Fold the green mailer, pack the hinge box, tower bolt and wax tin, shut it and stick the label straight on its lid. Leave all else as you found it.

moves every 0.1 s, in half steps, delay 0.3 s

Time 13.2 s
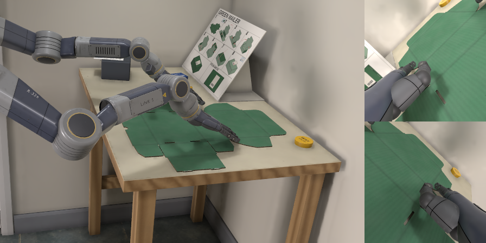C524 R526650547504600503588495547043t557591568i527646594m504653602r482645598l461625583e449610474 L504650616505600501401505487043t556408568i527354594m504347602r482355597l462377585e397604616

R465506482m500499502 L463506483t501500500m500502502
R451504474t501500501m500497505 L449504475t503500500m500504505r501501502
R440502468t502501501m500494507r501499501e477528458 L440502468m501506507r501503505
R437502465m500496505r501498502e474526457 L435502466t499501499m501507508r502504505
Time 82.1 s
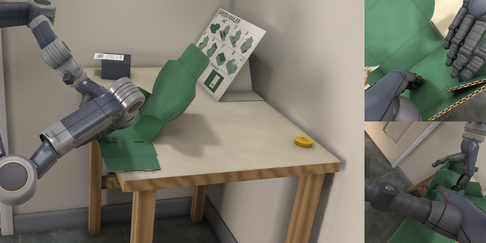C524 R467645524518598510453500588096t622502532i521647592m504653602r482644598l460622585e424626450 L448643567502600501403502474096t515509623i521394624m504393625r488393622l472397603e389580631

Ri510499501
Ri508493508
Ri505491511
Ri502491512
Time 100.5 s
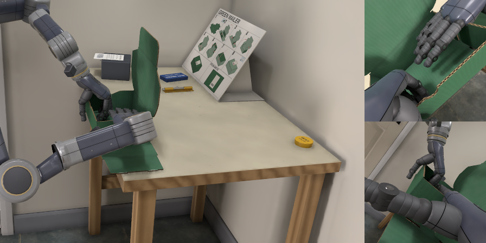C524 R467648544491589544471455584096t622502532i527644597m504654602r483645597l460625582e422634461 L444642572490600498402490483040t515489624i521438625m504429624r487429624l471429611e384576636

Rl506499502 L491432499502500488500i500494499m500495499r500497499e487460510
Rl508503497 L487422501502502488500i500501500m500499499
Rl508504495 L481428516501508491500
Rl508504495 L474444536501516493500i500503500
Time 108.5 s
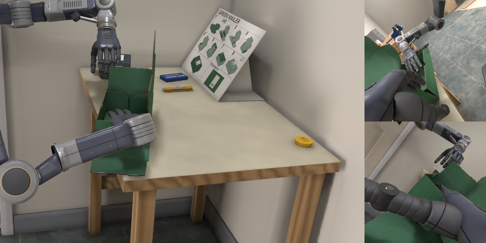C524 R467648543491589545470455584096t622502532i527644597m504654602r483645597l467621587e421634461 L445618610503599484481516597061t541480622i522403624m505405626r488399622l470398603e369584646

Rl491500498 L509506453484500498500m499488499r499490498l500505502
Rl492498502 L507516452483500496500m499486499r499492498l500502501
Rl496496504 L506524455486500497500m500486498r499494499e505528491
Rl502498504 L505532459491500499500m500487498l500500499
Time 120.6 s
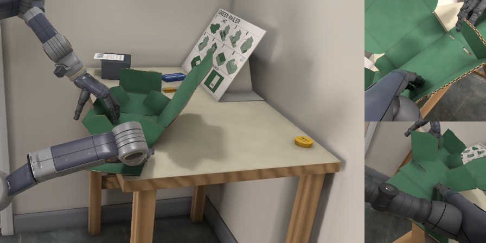C524 R479655507502598517498483598096t622501532i526645595m503656599r482645597l460623585e414631448 L444643573502600500400502495096t515512623i521394624m505397626r487393622l472396602e380575639

R517514515484488502500i503496505m499489512r498502497 L480516493499486509500m500507502
R515514516484488504500i502494507m496489512r495504495 L480516493497488510500
R512516513486490503500i500492509m494489512r492503495 L483516494497490508500m500506502
R506516510486494501500i498493508m491489512r491503495 L488516496m500506502
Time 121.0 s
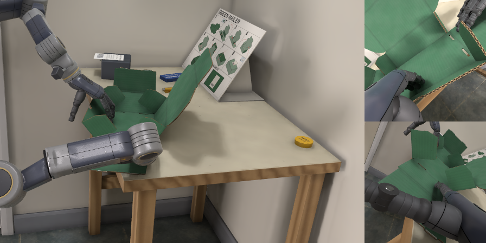C524 R483655508500599517490483598096t622501532i528645594m507656598r486646597l460623585e421627449 L442643571502600500401502486096t515512623i521394624m504398626r487393622l472396602e382576637

R503514507i496493508m489489512r497503495 L490516497497496510500m500506502
Ri496492509m489488512r502502498 Lm501505501
Ri496492509m489489512r505500501
Ri497493508m490490511
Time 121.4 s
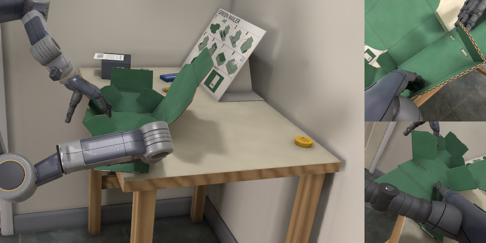C524 R485655510498598517483483597096t622501532i527644596m505656599r477648593l460623585e425624450 L440643570502600500402502479096t515512623i521394624m504395626r487393622l472396602e383577636

Ri498496504m492490510r502498502
Ri500500499m495496504r501499501
Ri502504495m497499501 Lm501506502
Ri504502496m499498502r500504495
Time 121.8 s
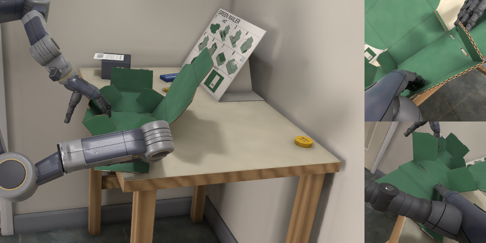C524 R484655510498598517482483597096t622501532i525644597m502656600r481648595l460623585e425624450 L439643570502600500402502479096t515512623i521394624m504394625r487393622l472396602e384577636

Ri504499500m501496505r500504494
Ri504501498m502494508r498504494
Ri503503495m503490513r497503494
Ri500504495r497503495
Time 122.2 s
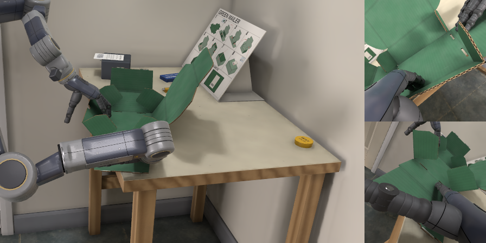C524 R485656510498599516483484597096t622501532i528647592m504659595r483649592l460623585e425624450 L440643570502600500402502479096t515512623i521394624m504394625r487393622l472396602e384577636

Ri498504495m500490513r500499502
Ri496501499m498491512r501498503 Lm501505502
Ri497496506m496491511r502497504
Ri499496507m495492511 Lm501504502
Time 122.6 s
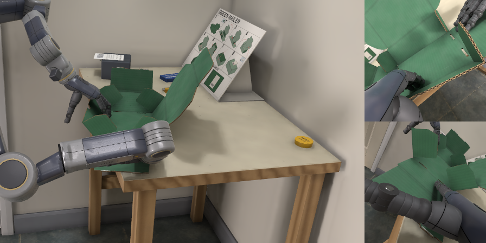C524 R485655510498599516484484597096t622501532i530650589m506659595r480651589l460623585e425624450 L440643570502600500402502479096t515512623i521394624m504395625r487393622l472396602e384577636

Ri500496506m494493509r501501499
Rm493496506r502504494
Ri501500500m493495506
Ri502501498m493495506r502503495
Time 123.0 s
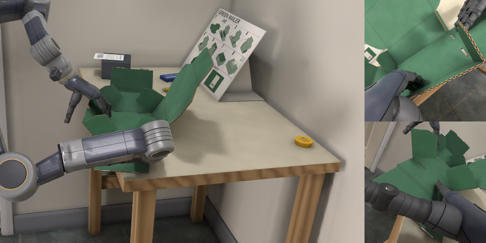C524 R485655510498599516484484597096t622501532i527647592m505658596r481648594l460623585e425624450 L440643570502600500402502479096t515512623i521394624m504394625r487393622l472396602e384577636

Ri503502497m494496505r499500500
Ri504502496m495497504r499499501
Ri505503495m496498503r499499502
Ri502501498m497499502r498499501 Lm501504502
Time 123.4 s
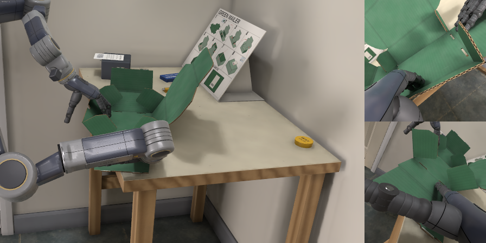C524 R485655510498599516483484597096t622501532i527648592m503659595r484650591l460623585e425624450 L440643570502600500402502479096t515512623i521394624m504394625r487393622l472396602e384577636

Ri498500501m498498503r497501498
Ri497496506m500496506r496499501 L494514502
R500506506i497495507m501494508r497495506 L494512502m501503502e500494500
R500504506i496496506m502492511r498491511 L494510500
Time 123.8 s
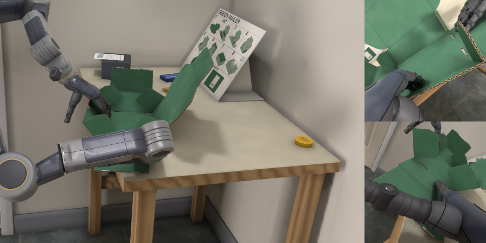C524 R485656510498599515483485597096t622501532i530650589m503661592r482650590l460623585e425624450 L440643570502600500402502479096t515512623i521394624m504394625r487393622l472396602e384577636

R501504504i494498504m503490513r500490512 L494506500m500503502
R503504503489498500500i493500500m503490513r502490511 L491504499
R505506502489496500500i493502497m503490512r504490511 L488504496
R507508501489494500500i497504494r504490511 L484502491
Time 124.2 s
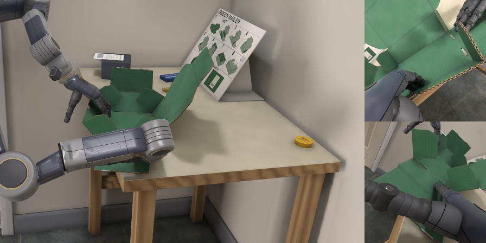C524 R485655510498599515483485597096t622501532i526646594m504658596r481647595l460623585e425624450 L439643570501600500402501479096t515512623i521394624m505393626r487393622l472396602e384576636

R510508503489490500500i503503496m501493508r503490511 L478502489m500507501
R510510504489488500500i505499502m499493508 L478504487m500507501
R511510506489488500500i504497505m497493508r499492508 L479504485m500508501
R511510506489488500500i502497505m494492509r496496504 L480504487m500508501
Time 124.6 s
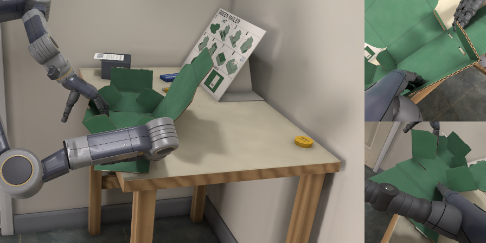C524 R487654511498599515478485596096t622501532i522649589m507656599r484645598l460623585e428622451 L437643569500600499402500479096t515512623i521394624m504391626r487392621l472396602e384576636

R511512506489488500500m492491510r494498502 L481504486m500508501
R514510507489488500500m491490510r493498501 L481504486m500508501
R514510507489488500500i500499502m492489511r495499500 L482504488
R514508509489490500500i501499502m494489512r497500499 L482504488m500508500e508498493
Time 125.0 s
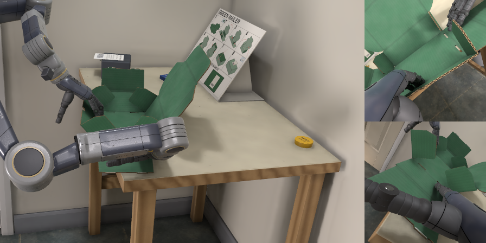C524 R490654512497599515467485593096t622501532i526646594m504657598r481646597l460623585e433618454 L433643565500600499402499479096t515512623i521394624m504393626r487393621l472396602e385577635

R515508511489490500500i501500500m497489512r501498502 L482502488
R513508510488490498500i503503495m500489512r504497504 L483502490i499502500
R507508508490494497500i503503495m502489512r508495506 L486502491
R505510507491498499500m503489512r510494507 L490500496501500502500i499504501
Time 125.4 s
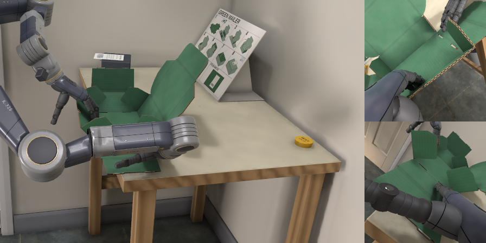C524 R492655514495599514459485590096t622501532i526646594m502657597r479646595l460623585e438614458 L430643563499600499402499479096t515512623i521394624m505395625r487393621l472396602e387577633

Ri499497504m503489512r510495506 L496496500i500505502m499505501
R500512500490500497500i498495507 L505492507500500500500i500507502m499504501
R498516501m498489512r504495506 L515490516500500496500i500507502
R497516499m495489512r500494507 L525492525501500493500i500503501m500499500
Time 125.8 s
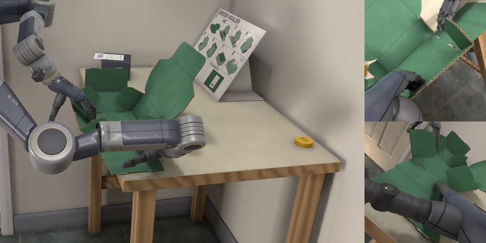C524 R494654515494599514456485588096t622501532i529648590m507656598r485646596l460623585e441612461 L429642562499600500402499479096t515512623i521396624m504397625r487393621l472396602e388577632

R497516499i498496505m492489512r497493508 L532498530501500493500i500497500m500495500e483494516
R498516501i498494506m490489512r495492508 L532506530i500494499m500495499e484492515
Ri498494507m490489512r494494506 L525512525500500496500i500494498
R500516500486500497500i500494507m491489512r494496504 L517516515
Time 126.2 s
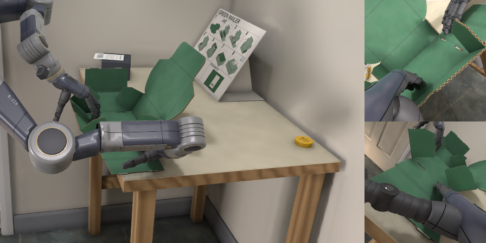C524 R493655515494599515456484588096t622501532i527645595m506657598r484646596l460623585e441612461 L434641566503600500402503480096t515512623i521400626m504398626r487393621l472396602e385576635

R503516501i502493508m493489512r496496504 L509518505
Ri505493508m496489512r499496503 L503518503
Ri508494507m499491511r502498502 L503518501
Ri510495505m502493509r505497503 L503518501t501497501m501499501
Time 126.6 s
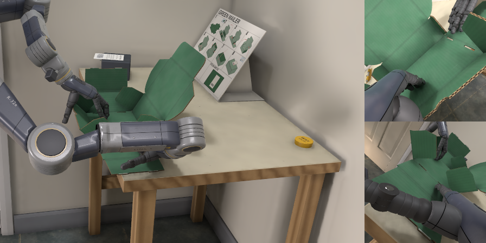C524 R493655515494599516455483588096t622501532i524644596m501656599r479645597l460623585e441612461 L438644570505600501402505480096t514514622i521398625m503394625r487393621l472396602e383577637

Ri510499500m504494507r507498503 Lt501496501i501495498
Ri511503495m504498503r507497504 Lt501495502i501494498
R500518500i509503495m502502497r505497504 Lt501495502
Ri505503495m500504494r502496505
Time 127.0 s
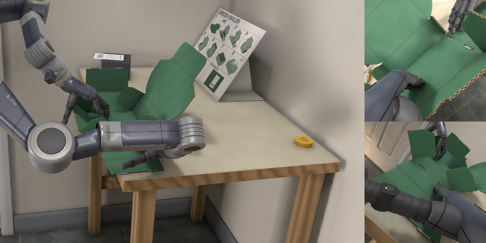C524 R493655515494599516456483588096t622501532i528644597m505656599r483645597l460623585e441612461 L439644570507600501402507480096t515515622i521398625m503395624r487393621l472396602e383578636

Ri495504495m498504494r499494508 Lt501494502i500499500m502498502
Ri490504494m496504494r497490511
Ri490504494m495503495r496490511 L503516503499500507500t501493502
Ri492500500m497499502r495491510 L503514503498500512500
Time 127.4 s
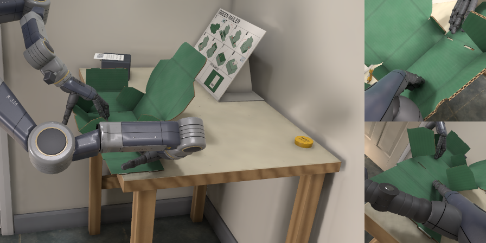C524 R493655514494599514457484589096t622501532i534647591m506660594r484648594l460623585e441612461 L438644570508600501402508480096t515515622i521393624m503394625r487393621l472396602e383578637

Ri499499502m501495507r495491510 L504512505496502517500
Ri502498503m503494509r496490511 L504510505496502521500m502497500
Ri505498503m503493510r498490512 L503512503495502519500
Ri507497503m505490513 L501512502496502517500t500499500
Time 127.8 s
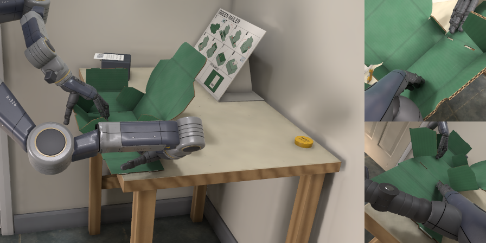C524 R493655514495599514456485588096t622501532i524648591m502660593r481648593l460623585e441612461 L439643570503600501402503480096t516509624i521394624m504395626r487393621l472396602e383577637

Ri508497504m507490513r500491510 L498514501495502515500t499500500m502495501
Ri506497504m508490512r499496505 Lt499501499m502495501e502496499
Ri502494507r499501498 Lt499502499m502494501
Ri496497504m507493508r498504495
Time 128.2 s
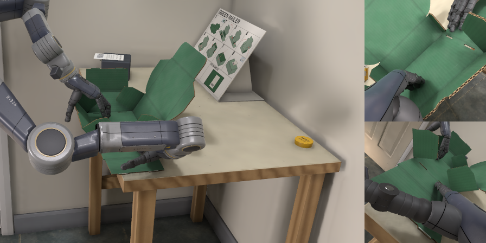C524 R493655515495599515456484588096t622501532i530646593m504658597r482646596l460623585e441612461 L439642570498600500402498481096t516508624i521394624m504396625r487393621l472396602e383575637

Ri491502498m505494508r497504495 Lt500497501i500505501m500499500r500503500l500502501
Ri490504494r496504495 L500516500t500484501i500515501m500510500r500511500l501508504
Ri490504494m503493508r498503495 Lt500483501i500515501m499511500r500512500
Ri491503494m502495507r501499502 L500514500497500514500t500498501i500512500m500513501r500512500l500506503
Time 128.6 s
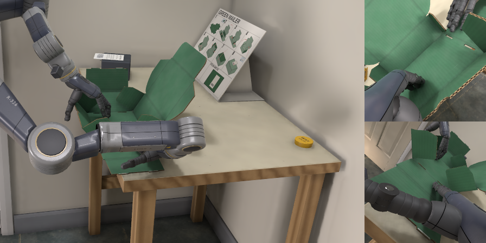C524 R493655515494599515456484588096t622501532i532646594m505658596r481649593l460623585e441612461 L439642570498600499402498481096t515510623i521395624m505396625r487394621l472396602e383574637

Ri495503494m500496506 L500512500496500517500t500506500i500511500m500514501r500512500l500506503
Ri501503495m498496506r502498503 L498512501495502515500i500506500m500514501r500511500l500508503
Ri510503495m497495508r504498504 L497512499497502514500i500506500m500514501r500505500l500508503
Ri511503496m497493510r505496505 L498514501497500514500t500495501i500502500m500505501r500502500l500504501
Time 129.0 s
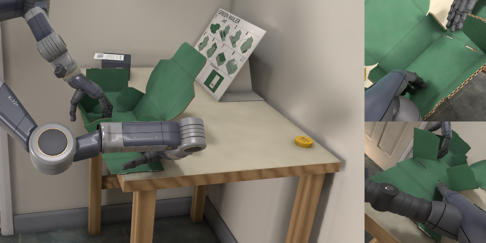C524 R494656515494599514456485589096t622501532i520649590m506660593r480650591l460623585e441612461 L441642571494600499402494481083t515504624i521410625m504402624r487409622l472404607e384574636

Ri509499501m496490513r507496506 L500514500496498512500t500490502i500504500m500501501l500503500
Ri501497505r507498503 L498514501498498512500
Ri497494509m496490513r508500500 L500514500498500512500
Ri496494508m497490513r506501499 L503516501
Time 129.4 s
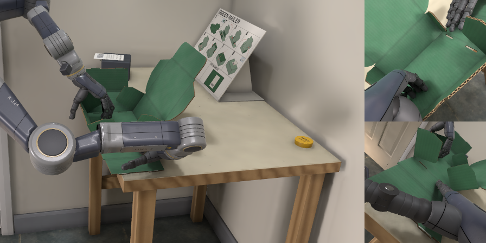C524 R493655515494599514456485589096t622501532i531650588m504660594r482649592l460623585e441612461 L442642571489599497402488482076t514503625i521416625m504407624r487415622l472413609e384573636

Ri496496506r502502497 L503516501
Ri495495507m500491512r496503496 L503516501499500507500
Ri495493509m502491511r494499501 L505518502
Ri495495506m504492510r495497504
